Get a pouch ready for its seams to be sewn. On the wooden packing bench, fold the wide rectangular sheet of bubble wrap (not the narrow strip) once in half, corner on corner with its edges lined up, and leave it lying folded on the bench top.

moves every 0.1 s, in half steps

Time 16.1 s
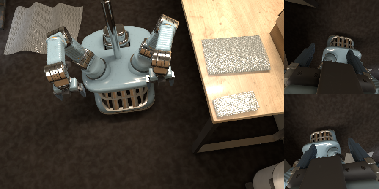C566 R410776369500600500401500486094e392757436 L511779383500600500401500486094e520759452

R501498502 L501498502
R499492502 L501492502
R499482502e502484499 L501480502e499484498
R498466501e500466500 L498464501e500466500
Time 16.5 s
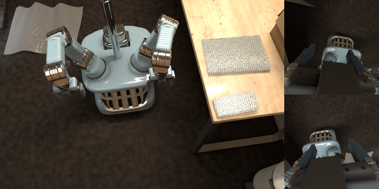C566 R410774369500600500401500486094e392756436 L511777383500600500401500486094e519758452

R500450500e501454498 L498452501e500452500
R500440500e506454492 L499442502e498454494
R501440502e507456494 L501442502e498456492
R501448502e503454497 L501446502e499456496
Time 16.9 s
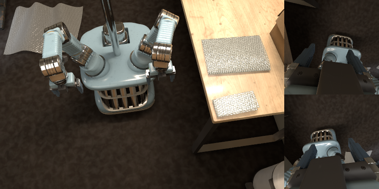C566 R410764369500600500401500486094e393747435 L511767383500600500401500486094e519749451

R499452502e500454500 L500450500e499454498
R499452502e500454500 L499452502e500454500
R499450502e502454499 L499452502e499454498
R501452502e502454499 L499452502e500454500
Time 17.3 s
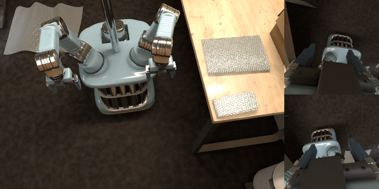C566 R410754369500600500401500486094e393738435 L511757383500600500401500486094e519740451

R501456502e499452502 L500454500e501452502
R501468502e492454507 L501468502e504456507
R499482502 L501482502e504472505
hold
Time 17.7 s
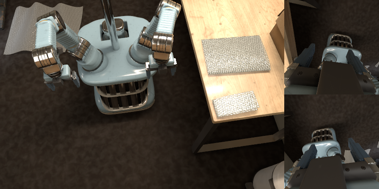C566 R410749369500600500401500486094e392729436 L511752383500600500401500486094e520731452

hold
hold
L499496502
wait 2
L505496503500498500500
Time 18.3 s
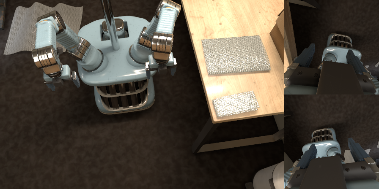C566 R410749369500600500401500486094e392730436 L511752383500600500401500486094e520732452

L514496504499496502500
L525494505497492503500
L533494507497488505500
L542492508497486505500
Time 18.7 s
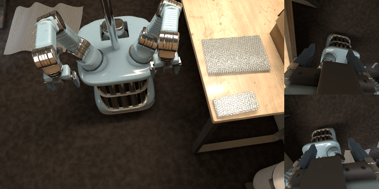C566 R410749369500600500401500486094e392730436 L515752383498600499402498482094e521732454

L552492512495482506500e523504514
L561490517495480506500e527504519
L567488522493476506500e526504525
L568486526493474506500e521502529
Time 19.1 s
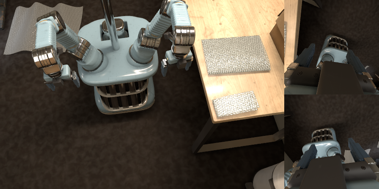C566 R410749369500600500401500486094e392730436 L528750387494600495406492467094e526732458

L572484533493470504500e517502535
L574482536492470502500e513500536
L571480541492468500500e507500538
L570478546492466500500
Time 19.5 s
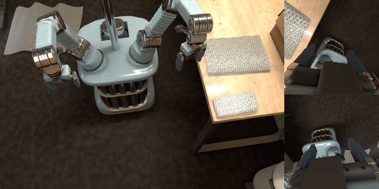C566 R410749369500600500401500486094e392730436 L542747394494599488415488448094e528732465

L565476549491464498500
L561474551493464496500
L553474553494464493500e479492534
L547472551495466491500e471490528
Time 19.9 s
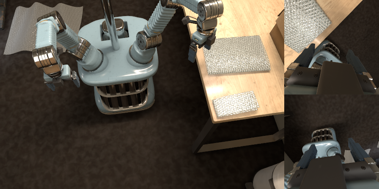C566 R410749369500600500401500486094e392730436 L554743403499598482429486431094e527731472

L542472550495464489500e463488524
L535472548497464489500e461488518
L527476540499468490500e465490508
L520478534500470487500e463490501
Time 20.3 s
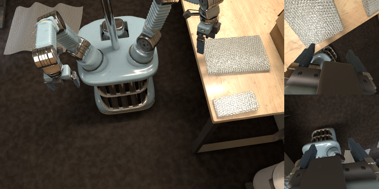C566 R410749369500600500401500486094e392730436 L561738411510598481446490416094e520729476

L517480528500472487500e463492494
L513484521503474489500e466494489
L511486516503478491500e470494484
L508488512503480491500e472494483
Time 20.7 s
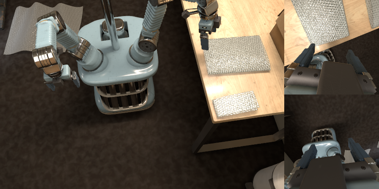C566 R410749369500600500401500486094e392730436 L563736415521597485461494408094e513728474

L507490510503482491500e476496482
L504492507504486493500e478498484
L506496505504488493500e484498482
L503496503503490495500
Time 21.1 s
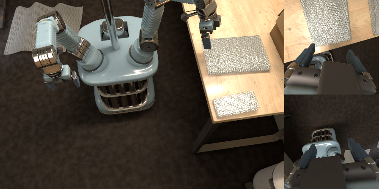C566 R410749369500600500401500486094e392730436 L565735416527596490470499405094e508727471

L502496501503494497500
L501496502501496498500e496498493
L501498502e493498496
Le493498498
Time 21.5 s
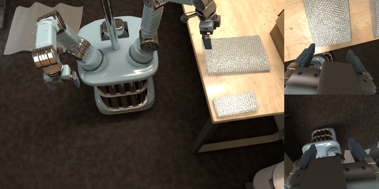C566 R410749369500600500401500486094e392730436 L565735416528596492472500404094e507727469

hold
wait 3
L499494504
hold
hold
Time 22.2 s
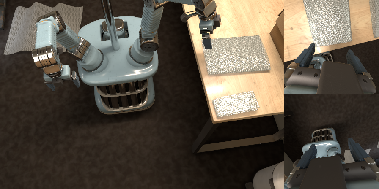C566 R410749369500600500401500486094e392730436 L565734416528596492472500404094e507727469

hold
R514500504501510496500 L500512508501494502495
R531502505503522489497 L505528515501486502488
R550506508506534484500 L509544522499476502500
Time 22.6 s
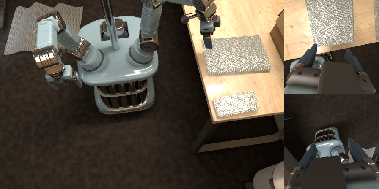C566 R413749370503600501400503493091e392730436 L565737417528596494476500403082e505727470

R561508507506542479500 L512554526499470502492
R569510508508548477500 L513562530501468504500
R569510508510548476497 L513566530501470504496
R569510508512548478500 L509572524501474502500
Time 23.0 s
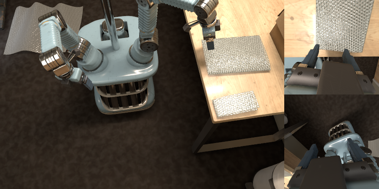C566 R427752371520598503405518527088e393729437 L568751423526597500499500400070e499726472

R569508508514548477500 L506576519499478502500e464500498
R569508508516546476500 L503562511
R565506508516542478500 L502542506500496500500
R543504506510528484500 L499520502
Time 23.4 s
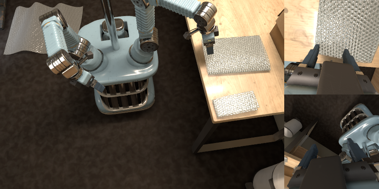C566 R441754372535594506421526556088e394729438 L569763425526597502506500400070e493726472

R518500503504512493497
R501496502499502498497
R498496501
hold
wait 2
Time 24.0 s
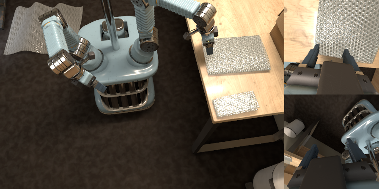C566 R442754372536593505423527558085e394729438 L569763425526597502506500400070e493726472

hold
hold
R497496503
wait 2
R501496502
hold
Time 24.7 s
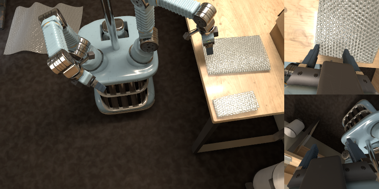C566 R441754372536593505423527558085e394729439 L569763425526597502506500400070e493726472

hold
R499498502 L498500501
L498504501
L499508502
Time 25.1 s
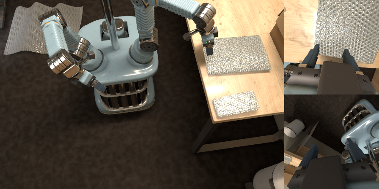C566 R442754373536593505423527558085e393729439 L569764425526597502506500400070e493726472

L501510502
L501510502
L500510500
L499510502
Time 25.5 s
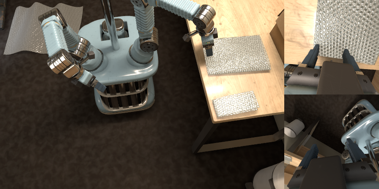C566 R442754373536593505423527558085e393729439 L569766425526597501506500400070e492726472

L499496502
hold
hold
hold
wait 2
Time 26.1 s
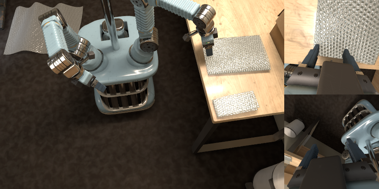C566 R442754373536593505423527558085e393729439 L569766425526597502506500400070e492727472

R514500504505510496500 L500500508500506500500
R531502505512520490497 L500500515500512500500
R552504507518532484500 L501500523499522498500
R565506508521538481500 L502500529499528498500
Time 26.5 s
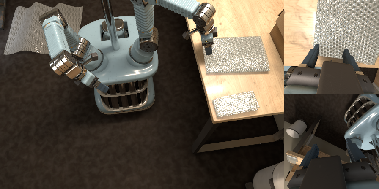C566 R447755373542591507432526568082e394729439 L569766427526597499499500400070e492727474

R572508510525544478500 L501500531499534498500
R572506510527544477497 L502500529499534498500
R569506508531542478500 L502498527501534496500
R571506508533540478500 L503498524501534496500
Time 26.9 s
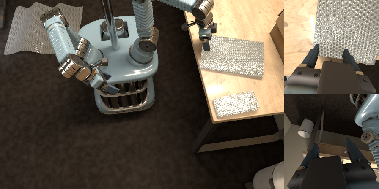C566 R459757374554584508455521587079e395729439 L569766432527596494479499402070e490727481

R571508508534540480500 L504500522498534494500
R572506510534540480497 L502500520498534494500
R572506510535538479500 L503498518498536494500
R569506508537536478500 L503498516498534494500
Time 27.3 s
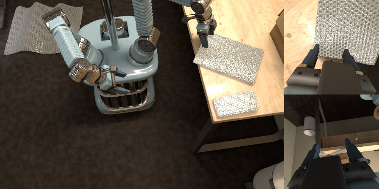C566 R475759376569571510485500599076e398729440 L570766436528595486454500411070e489728487

R569506508540534480500 L503498511496534493500
R569504508540532480496e525500501 L502498512493534492500
R569504508542530481500 L503498510493534492500
R569504508542528481500 L503498510493534492500e500508529
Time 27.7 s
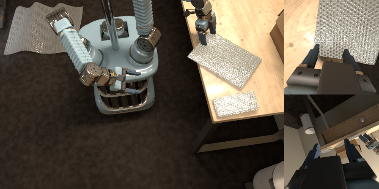C566 R489760377580559512505473596072e402729439 L571765438528593476435500424070e489729494

R567506507544526480500 L502498508493534492500
R567506509546526480496 L502498508491534492500
R567504509546524480500 L502498508491534492500
R567504509547522482500 L502498506489534493500
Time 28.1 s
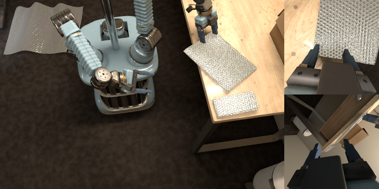C566 R503762379589544513515444581068e407730438 L571765439526590464420500440070e490731501

R567504507549520481500 L503498503488534493500
R567504507549518481496 L503498503487534491500
R567504507549516481500 L503498503485534492500
R565504508549514481500 L503498503486534494500
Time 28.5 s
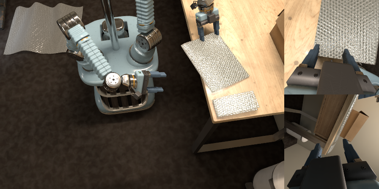C566 R516763380595528514516418556064e414732435 L572765439521585451408500460070e493734508

R566504510551512483500e543516485 L503498503484534494500
R565504508553508482497e547518484 L503498503484534494500
R566502510551506483500 L501498504484528496500
R562504506551506481500 L501498502489522497500
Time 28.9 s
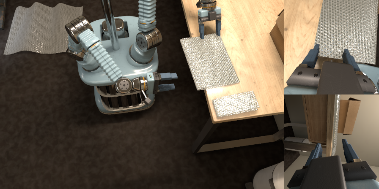C566 R530765381598511515508403523061e423735431 L573765440512578439402500481070e499737515

R550500506542504485500
R534496502530504489500
R518492503515502493500 L498500501500500500500
hold
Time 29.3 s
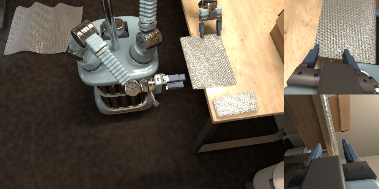C566 R538765382599500514500400500061e428738428 L573765440509576436401500486070e500738517

hold
R498496501500500500500
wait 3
R521498506
R545498510500500500491
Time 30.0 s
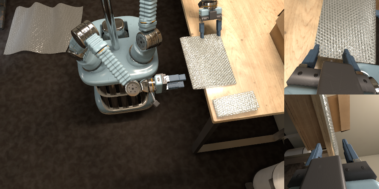C566 R538765382599500514500400500061e428738428 L573765440509576436401500486070e500738517

R569498513
R574496511500500500487e554528500
R568496511e553526503
R553496511
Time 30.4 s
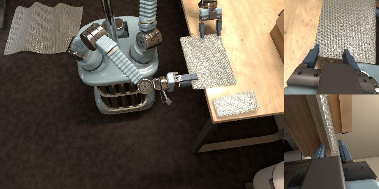C566 R553765384599501514501400500040e438743428 L573765440509576436401500486070e500738517

R528496504
hold
hold
R498496501499500498460
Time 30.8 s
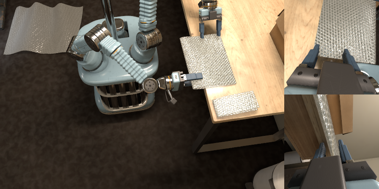C566 R557765384599501514501400500040e441745428 L573765440509576436401500486070e500738517

hold
hold
R499496502
hold
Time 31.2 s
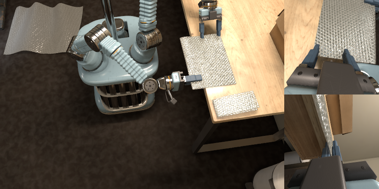C566 R557765384599500514500400500008e441745427 L573765440509576436401500486070e500738517

hold
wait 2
R498490501489500499500
R499482502479500498500 L499500502500500500500
R499470504463500494500 L501500502498500501500
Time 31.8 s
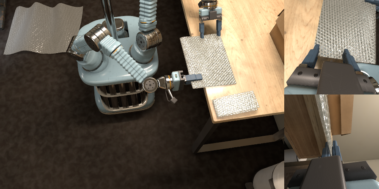C566 R557763385599500514499400509008e441745428 L573765440509576436401500486070e500738517

R502462506450500492500 L503500503
R509456510441500491500 L513500502498500499500
R521456515439502491500e516502520 L524502503498500499500
R534460521439502491500e525508522 L535500506496500499500
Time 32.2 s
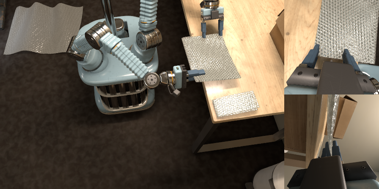C566 R560756387599500514494412547008e442744430 L576765440509575434401500486070e502738517

R542462527439500491500e531514520 L545500510
R543466527441500491500 L548500508498500499500
R544466529441500491500 L550500506498500499500
R539470532441500491500 L544500508
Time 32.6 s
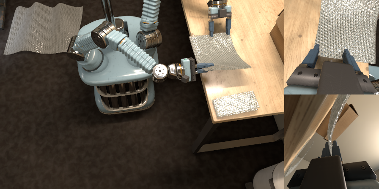C566 R568750391599500514490434575008e448747433 L584764442509573432401500487070e508738515

R531472533441500491500 L538500507498498499500
R520476532439500491500 L525500505498498499500e516496489
R507478531439500491500 L513500502496500499500e508498493
R499484532439500491500 L507500502
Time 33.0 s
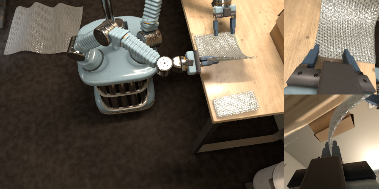C566 R573745398599500513487476596008e450748437 L590764442509571430401500487070e512737513

R495488533441498491500e498490530 L502500501498500499500
R495494533441498491500 L501500502498498499500
R495496533439498491500 L499500502496498499500
R495502533439500491500
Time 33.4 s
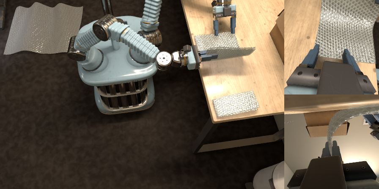C566 R572745403599500514486511598008e449745442 L590764443510570429401500486070e511738514

R493504531439500493500 L498500501498500501500
R493508531439500493500e497492530 L498500501498500501500
R494512529439500493500e501496531 L498500501498500499500
R495518526439500491500e502498529 L498500501498500499500
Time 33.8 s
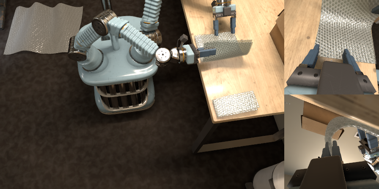C566 R571747410599500513489554583008e448744448 L590764443510568427401500486070e511738515

R495520525439500491500e503498524 L498500501498500499500
R495522525439498491500e505498524 L498500501498500501500
R496524522439498493500e507502525
R497528520439500493500 L498500501500500500500
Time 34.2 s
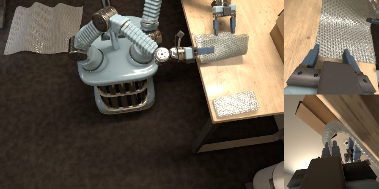C566 R570751414599500514492581559008e448743453 L590764443510567426401500486070e511739516

R496532516439500491500
R496534514439500491500
R497534509441498492500
R498528507450498494500e518514520
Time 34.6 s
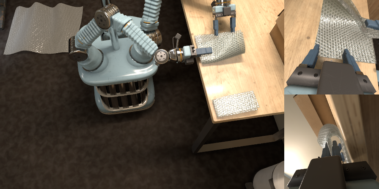C566 R570758416599500514497597522008e450744457 L590764443510566426401500486070e511739516

R499522502461500495500
R499514502472500496500
R498508501482500497500
R500506500492500500500
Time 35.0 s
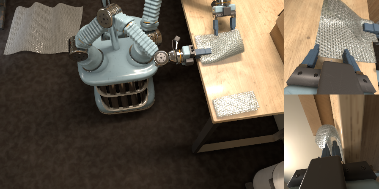C566 R570761417599499514501600501008e452746460 L590764443510566426401500486070e511739516

hold
hold
L497482505502500501497
R499504498500500500500 L490458507504500501490
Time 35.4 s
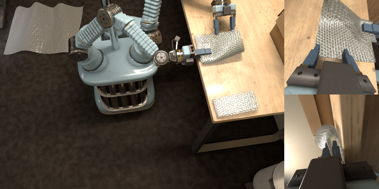C566 R570762417599500514500600500008e453746460 L590762443510567427401500486061e511739516

L474430504511500501500
L460414497517500501492
L454408485524500503500
L456410471528500504500
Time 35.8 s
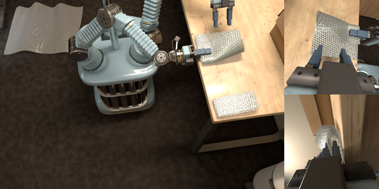C566 R570762417599499514501600500008e453746460 L584749443510574433401500486052e510736510

L467424445531500505500
L482444426531500505500
L498480411533500505500
L508512408533500505497
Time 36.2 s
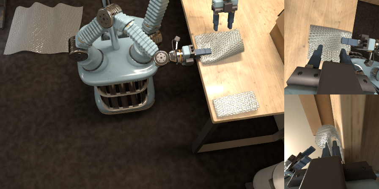C566 R570762417599499514501600500008e453746460 L580738428507588454401500486052e518731493

L513550419533500505497
L513576440530500503500
L507586467524500503500
L502584485518500503500
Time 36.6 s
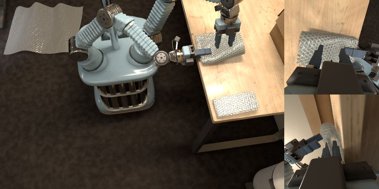C566 R570762417599499514501600500008e453746460 L582753417504596471401500486049e525731482

L499574498511500501500
L499562498
L500536485
L503516468
